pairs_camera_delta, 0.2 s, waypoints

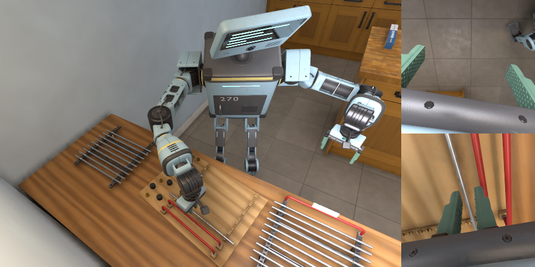R -32 300 901, 2 67 74, -65 57 -50, 18. L 575 82 946, 7 69 72, -70 -48 53, 110. Base. Camera 1754, -8 -70 -71

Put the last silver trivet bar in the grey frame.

R: position x=+18 y=+28 z=+32 rotation rx=-2.2 ry=+2.0 rz=-1.8 | L: position x=+0 y=+0 z=+0 | base forward=+0 left=+0 turn_left=+0.0
